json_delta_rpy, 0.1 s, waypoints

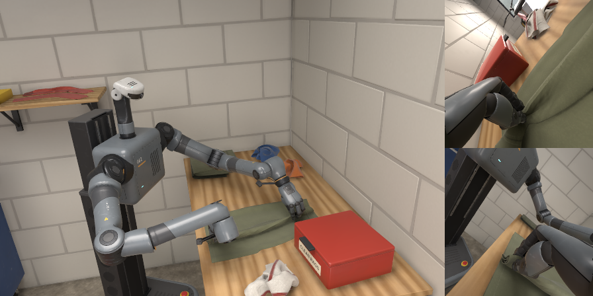R 442 -126 44, -18 33 -93, -46 80 37, 0, tips 15 37 124, 24 52 125, 6 52 125, -13 48 121. L 715 97 34, 20 15 -97, -63 78 -1, 0, tips 16 -36 125, 24 -51 125, 6 -53 126, -13 -48 121. Base. Camera 849 -1147 844, -30 88 -37, 95 30 -6

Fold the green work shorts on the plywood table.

{"right": {"position": {"x": 1.2, "y": -2.3, "z": -7.1}, "rotation": {"roll": -5.3, "pitch": -3.3, "yaw": -0.5}, "thumb": {"thumb_x": 8.0, "thumb_y": 41.4, "thumb_z": -23.2}, "index": {"index_x": -2.0, "index_y": -25.3, "index_z": -13.1}, "middle": {"middle_x": 0.0, "middle_y": -12.5, "middle_z": -7.0}, "ring": {"ring_x": 0.5, "ring_y": 0.1, "ring_z": -0.4}}, "left": {"position": {"x": 0.8, "y": -1.7, "z": -3.3}, "rotation": {"roll": -1.8, "pitch": 2.3, "yaw": -0.3}, "thumb": {"thumb_x": 7.7, "thumb_y": -43.7, "thumb_z": -23.8}, "index": {"index_x": -2.0, "index_y": 25.6, "index_z": -12.9}, "middle": {"middle_x": 0.0, "middle_y": 15.3, "middle_z": -8.4}, "ring": {"ring_x": 0.5, "ring_y": 0.1, "ring_z": -0.1}}}
